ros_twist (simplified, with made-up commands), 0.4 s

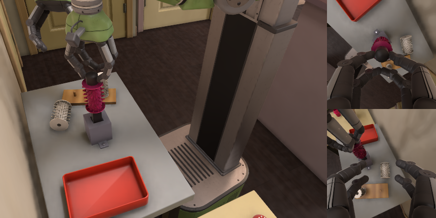R 528 -70 221, 31 59 -74, 88 -47 0, 59, tips 18 -38 147, 18 37 146, -18 37 146, -18 -37 146. L 485 53 204, 0 0 -100, 68 -73 0, 23, tips 18 19 146, 18 -19 146, -18 -6 142, -18 6 142. Base. Camera 682 576 591, -46 -58 -67, -82 56 7

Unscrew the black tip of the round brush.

right_twist: {linear: {x: 0.000, y: 0.000, z: 0.000}, angular: {x: 0.00, y: 0.00, z: 0.00}}
right_gripper: {position: 0.058}
right_thumb: {thumb_x: 0.000, thumb_y: 0.000, thumb_z: 0.000}
right_index: {index_x: 0.000, index_y: 0.000, index_z: 0.000}
right_middle: {middle_x: 0.000, middle_y: 0.000, middle_z: 0.000}
right_ring: {ring_x: 0.000, ring_y: 0.000, ring_z: 0.000}
left_twist: {linear: {x: 0.038, y: -0.011, z: 0.001}, angular: {x: 0.01, y: 0.00, z: 2.25}}
left_gripper: {position: 0.008}
left_thumb: {thumb_x: 0.000, thumb_y: 0.000, thumb_z: 0.000}
left_index: {index_x: 0.000, index_y: 0.000, index_z: 0.000}
left_middle: {middle_x: 0.000, middle_y: 0.000, middle_z: 0.000}
left_ring: {ring_x: 0.000, ring_y: 0.000, ring_z: 0.000}
cmd_vel: {linear: {x: 0.000, y: 0.000}, angular: {z: 0.000}}
